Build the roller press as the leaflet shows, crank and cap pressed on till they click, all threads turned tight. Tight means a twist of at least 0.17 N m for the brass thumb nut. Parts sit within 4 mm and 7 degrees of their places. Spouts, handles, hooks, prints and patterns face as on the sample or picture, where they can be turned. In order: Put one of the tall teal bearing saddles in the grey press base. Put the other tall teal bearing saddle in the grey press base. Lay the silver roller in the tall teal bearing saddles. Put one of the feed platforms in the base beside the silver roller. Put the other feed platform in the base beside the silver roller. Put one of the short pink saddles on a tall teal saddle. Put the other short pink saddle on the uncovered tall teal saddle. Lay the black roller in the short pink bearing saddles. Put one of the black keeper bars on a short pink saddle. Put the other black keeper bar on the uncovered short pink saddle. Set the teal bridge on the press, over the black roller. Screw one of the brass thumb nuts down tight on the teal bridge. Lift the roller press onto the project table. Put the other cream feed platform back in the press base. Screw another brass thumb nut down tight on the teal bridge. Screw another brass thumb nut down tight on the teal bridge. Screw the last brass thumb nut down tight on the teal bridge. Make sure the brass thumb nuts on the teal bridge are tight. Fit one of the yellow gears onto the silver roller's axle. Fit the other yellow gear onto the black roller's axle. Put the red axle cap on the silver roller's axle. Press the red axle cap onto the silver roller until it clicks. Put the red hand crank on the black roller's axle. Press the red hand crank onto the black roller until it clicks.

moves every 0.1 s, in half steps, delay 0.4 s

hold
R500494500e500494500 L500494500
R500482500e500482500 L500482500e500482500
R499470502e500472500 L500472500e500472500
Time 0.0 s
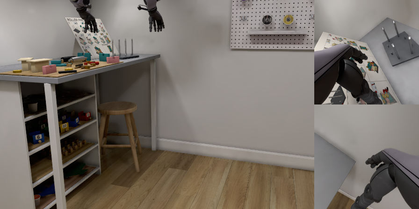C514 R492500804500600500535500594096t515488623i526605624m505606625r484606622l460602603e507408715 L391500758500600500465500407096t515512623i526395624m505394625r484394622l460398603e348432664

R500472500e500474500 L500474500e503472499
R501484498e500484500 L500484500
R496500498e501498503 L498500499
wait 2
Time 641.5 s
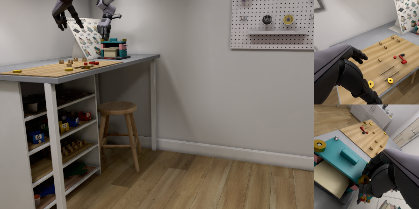C514 R411513785499600500475500403022t515528625i522566626m505564626r489540566l473538559e449427748 L405494601526590534584497446096t515510624i526396625m505396626r489460566l473462559e483421543

R502502501501602498500t501510498i499494499r500500497l500500498
R503500499500612500500t501510497i499492498m500496499r500500497l500500498
R501500498499610502500t502512497i499491498r500500497l500500498
R501500498501604503500t502513496i499490497m500495498r500500497l500500498
R501500498501600503500t503515495m500494497r500501497l500501498
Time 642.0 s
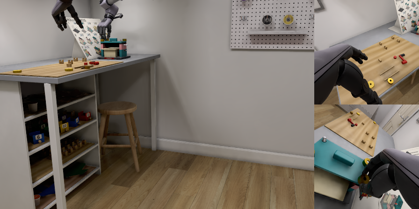C514 R411513786501600501445502417019t514531624i522567625m505563625r489540563l473538557e459430748 L405494601526590534584496446096t515510624i526396625m505396626r489460566l473462559e483421543

R499500497501594503500m500495498l500501498
R499500497503588504500r500501498l500501498
R497498496503586504500r500501498l500501498
R496498498503588504500
R496498498502592501500
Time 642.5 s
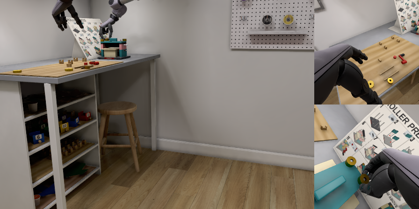C514 R412513785502600500400502498018t514530624i522566625m505562624r488541559l473538554e491431743 L405494601526590534584496446096t515510624i526396625m505396626r489460566l473462559e483421543

R496498498502598501500
R496498500503610499500
R496498500503612499500
R495498502503614499500
R495498502503616499500
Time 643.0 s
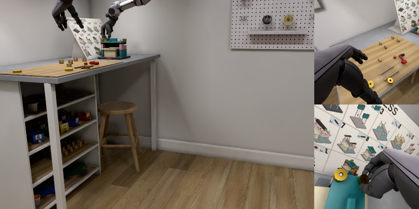C514 R412513785501600499430502571018t514530624i522565625m505562625r488542556l472540551e496440728 L405494601526591534584496446096t515510624i526396625m505396626r489460566l473462559e483421543

R495498502503614499500
R496498503504612497500
R496496504502616496500
R496496504501614498500
R496496503501614498500t504512497i499494498m500497499r500501499
